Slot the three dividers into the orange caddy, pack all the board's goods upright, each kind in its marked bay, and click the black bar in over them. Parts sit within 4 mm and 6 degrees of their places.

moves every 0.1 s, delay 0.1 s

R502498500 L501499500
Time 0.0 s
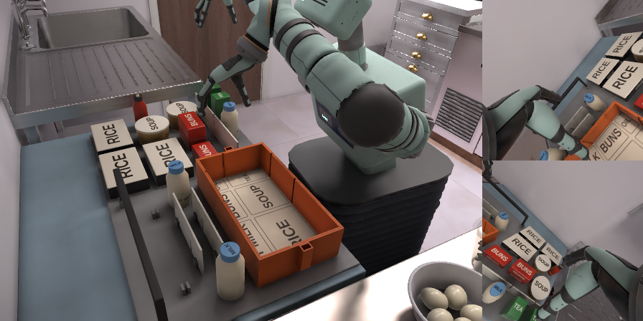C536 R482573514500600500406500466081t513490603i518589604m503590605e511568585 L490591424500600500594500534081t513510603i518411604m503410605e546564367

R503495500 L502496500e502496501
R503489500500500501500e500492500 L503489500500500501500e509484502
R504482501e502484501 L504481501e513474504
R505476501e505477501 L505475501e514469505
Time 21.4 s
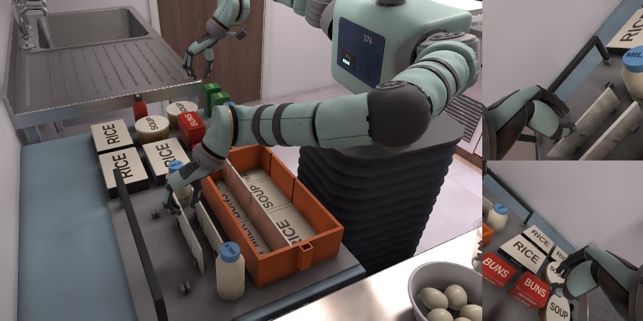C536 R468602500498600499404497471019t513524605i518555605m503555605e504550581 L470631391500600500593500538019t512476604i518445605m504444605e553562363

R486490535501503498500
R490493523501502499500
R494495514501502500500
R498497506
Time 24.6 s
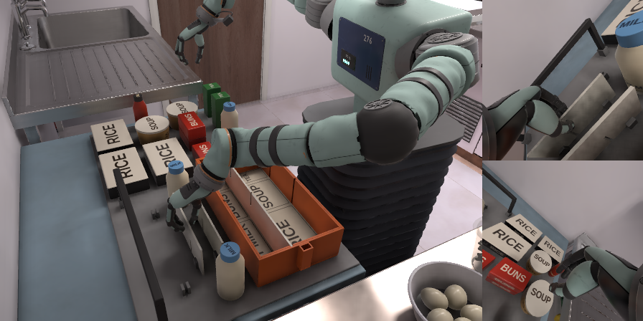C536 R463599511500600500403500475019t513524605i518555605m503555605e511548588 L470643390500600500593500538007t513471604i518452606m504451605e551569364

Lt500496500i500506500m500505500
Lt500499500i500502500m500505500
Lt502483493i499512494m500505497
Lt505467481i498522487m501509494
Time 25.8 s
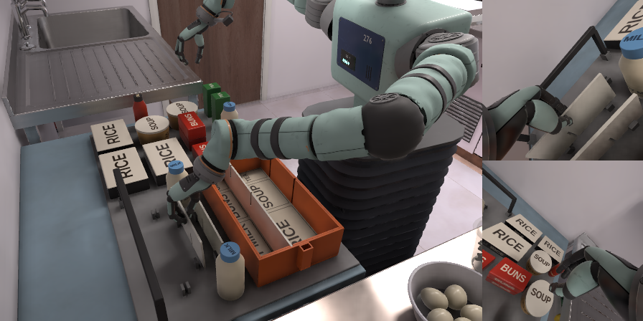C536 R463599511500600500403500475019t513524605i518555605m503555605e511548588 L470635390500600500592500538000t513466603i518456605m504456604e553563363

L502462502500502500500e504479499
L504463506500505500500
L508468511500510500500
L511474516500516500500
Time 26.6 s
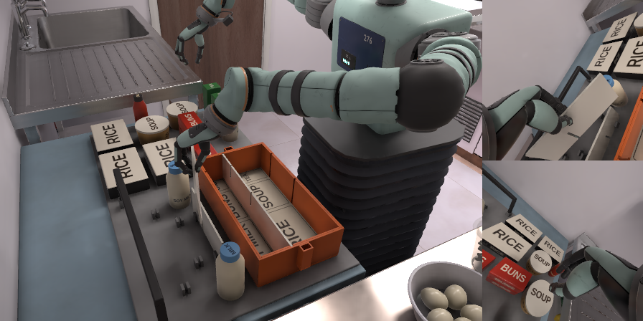C536 R463599511500600500403500475019t513524605i518555605m503555605e511548588 L477613403498600500600502498000t513466603i518456605m504456604e561553359

L521498534501532502500
L521500534501533502500
L521502534501532501500
L521505535502532501500
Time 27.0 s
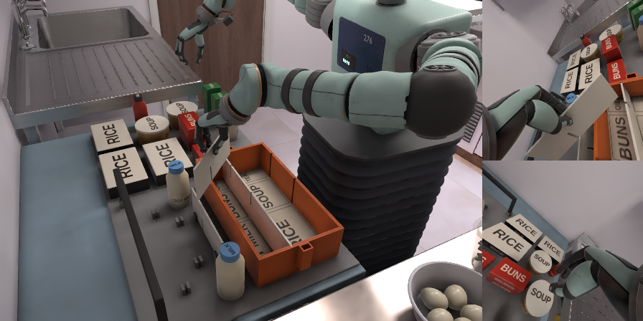C536 R463599511500600500403500475019t513524605i518555605m503555605e511548588 L486612418496600502587504452000t513466603i518456605m504456604e562555358

L520506534502532501500
L520507532502530501500
L517506529502526501500
L514506524502522500500
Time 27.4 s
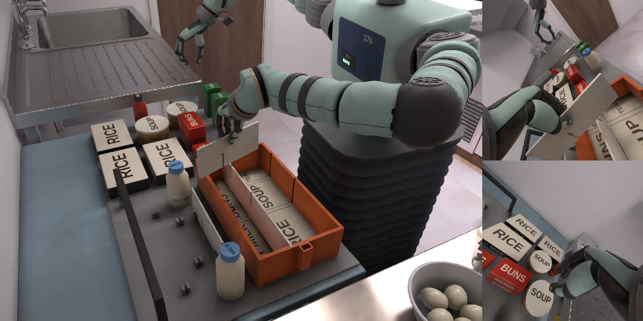C536 R463599511500600500403500475019t513524605i518555605m503555605e511548588 L494615432496600506557507418000t513466603i518456605m504456604e558561359

L511504517501516500500
L507501511501510500500
R502498500 L505501506501506500500
hold
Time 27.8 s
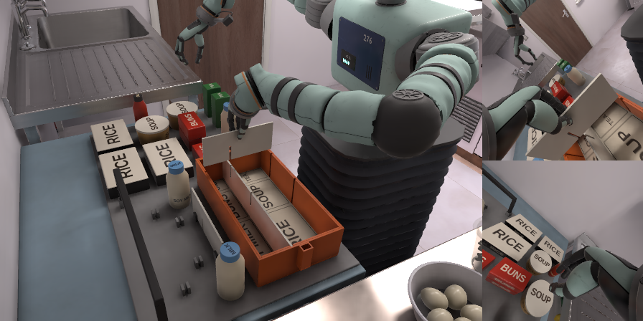C536 R463599511500600500403500475019t513524605i518555605m503555605e511548588 L498617439497600508538508408000t513466603i518456605m504456604e556565361

hold
hold
L502501500500500501500
L503503501499500502500e500499500
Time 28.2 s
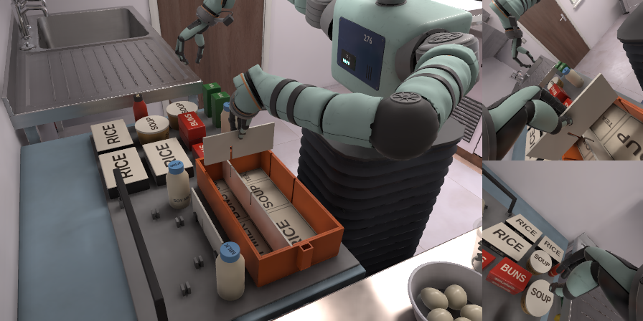C536 R463599511500600500403500475019t513524605i518555605m503555605e511548588 L498618439497600508537509408000t513466603i518456605m504456604e556565361

L503504501499499503500t506461471i497531478e500499500
L503504500500499503500e501502499
L503503499
L502502498500501500500
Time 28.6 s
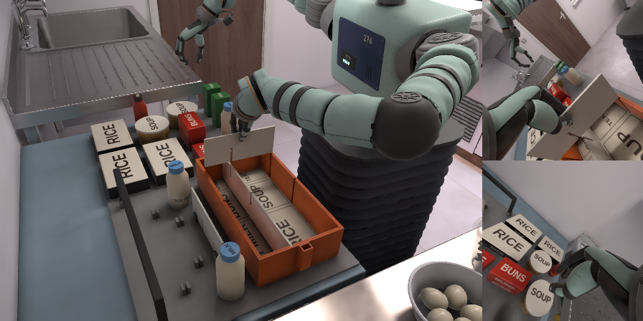C536 R463599511500600500403500475019t513524605i518555605m503555605e511548588 L499620439493599507537509408000t513466603i518456605m504456604e556566360

L501501500
L500500502500499500500
L500500502
L501500502
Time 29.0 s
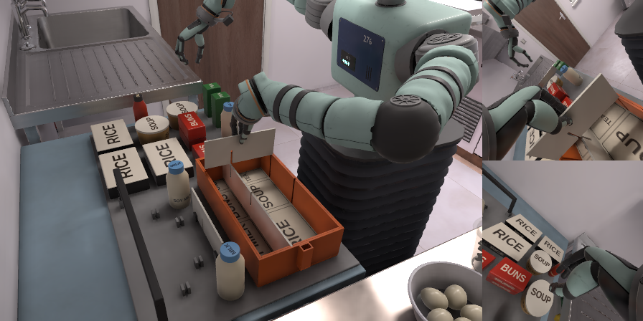C536 R463599511500600500403500475019t513524605i518555605m503555605e511548588 L499621439493600507538509408000t513466603i518456605m504456604e556566360

L502500500
hold
L502499498
L502500498500501501500
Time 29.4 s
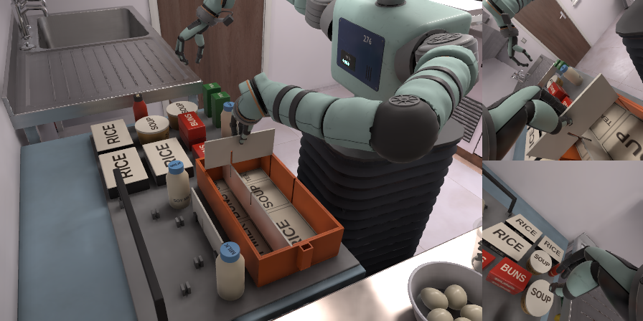C536 R463599511500600500403500475019t513524605i518555605m503555605e511548588 L499622440493600507538509408000t513466603i518456605m504456604e556566360

hold
L501500501500500500500
hold
L502499502500500499500
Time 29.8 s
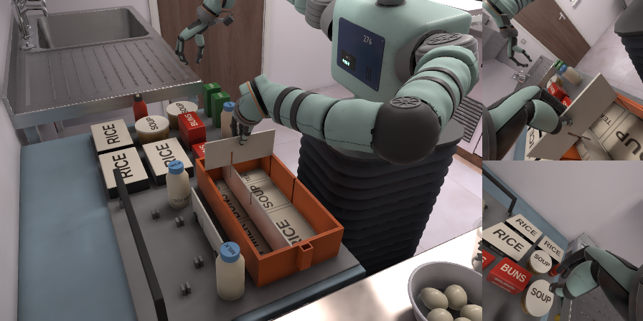C536 R463599511500600500403500475019t513524605i518555605m503555605e511548588 L499622440493599508537510408000t513466603i518456605m504456604e556567360

L502500501
L502500499501500499500
L502500498501500498500
L502500498
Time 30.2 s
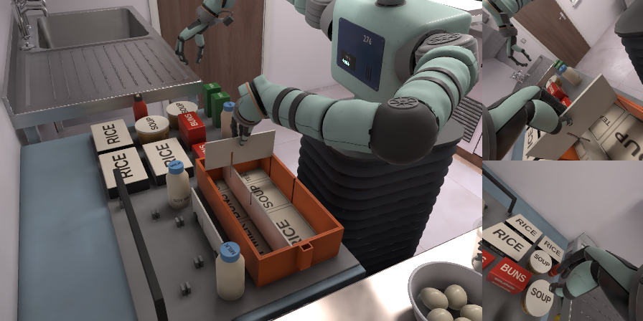C536 R463599511500600500403500475019t513524605i518555605m503555605e511548588 L499623440495600508537510408000t513466603i518456605m504456604e556567360

hold
L500499501501500499500
L500500502
L500500501500500499500
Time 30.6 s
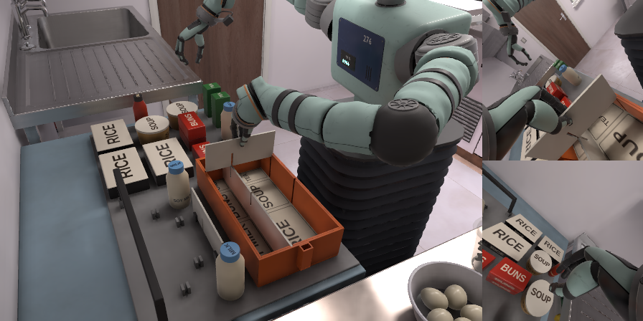C536 R463599511500600500403500475019t513524605i518555605m503555605e511548588 L499623440497600509538510408000t513466603i518456605m504456604e555568361

L501500500500500499500
L501499499501500499500
hold
hold
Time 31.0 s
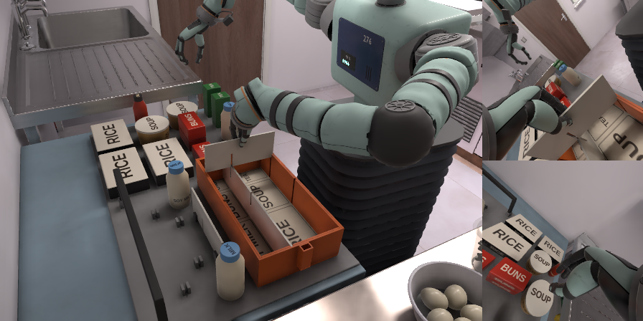C536 R463599511500600500403500475019t513524605i518555605m503555605e511548588 L499624439498599510538510408000t513466603i518456605m504456604e555569361

L501500499500500499500
L501501499
L500503499501500498500
L500506499
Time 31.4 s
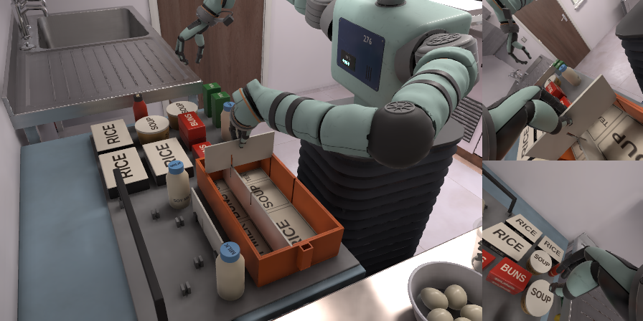C536 R463599511500600500403500475019t513524605i518555605m503555605e511548588 L499624439499599510538510408000t513466603i518456605m504456604e555570361

L501510500500500499500
L501512500
L501511500
L502508500
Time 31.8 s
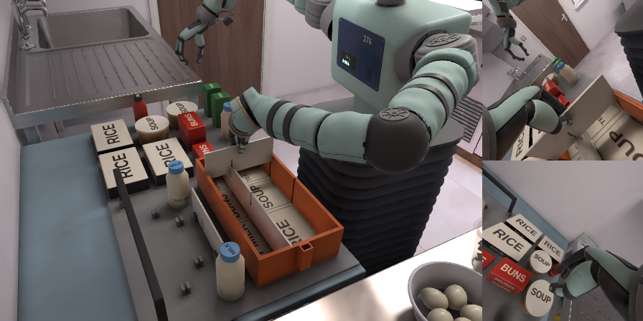C536 R463599511500600500403500475019t513524605i518555605m503555605e511548588 L498630439501599511538509408000t513466603i518456605m504456604e554573362

L502505500500500500500
L502502500
L502500499
L501500498
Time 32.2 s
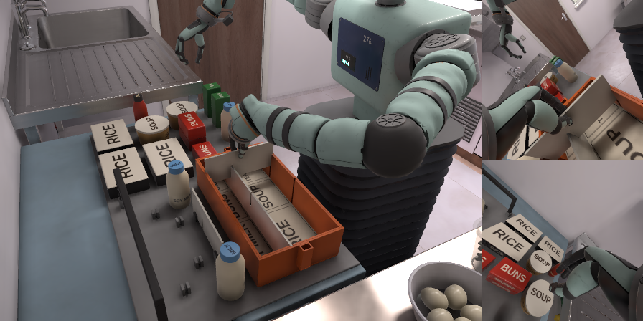C536 R463599511500600500403500475019t513524605i518555605m503555605e511548588 L498632439501599511538509408000t513466603i518456605m504456604e555574362

hold
L500500500
L500500502
L501500503
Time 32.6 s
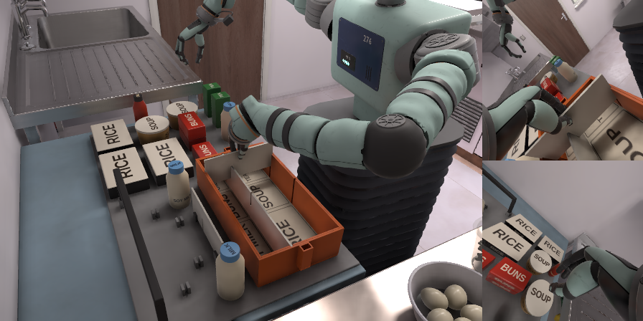C536 R463599511500600500403500475019t513524605i518555605m503555605e511548588 L498633439501599511538509408000t513466603i518456605m504456604e554575362

L503500501
L504499500
L503499498i497532477m501514492
L502500497
